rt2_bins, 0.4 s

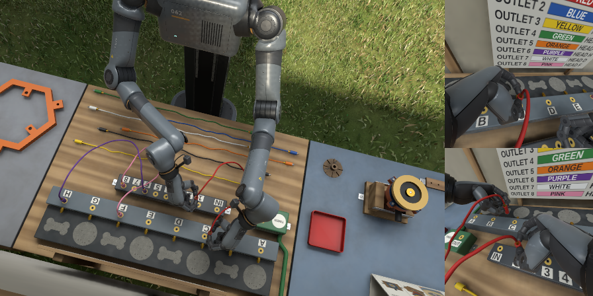R 618 128 105, -14 67 -73, 98 1 -18, 1, tips 16 34 107, 25 57 110, 6 45 64, -14 43 56. L 723 200 121, -6 -69 -72, -98 -10 17, 1, tips 15 -33 108, 25 -57 110, 6 -45 63, -14 -43 56. Base. Camera 877 175 1236, -38 0 -92, -22 97 9

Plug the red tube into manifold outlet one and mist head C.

0 131 135 105 128 128 128 255 128 127 129 128 130 129 128 128 128 128 128 128 133 127 109 128 128 128 255 128 129 128 128 127 128 128 128 128 128 128 128 128 128 128
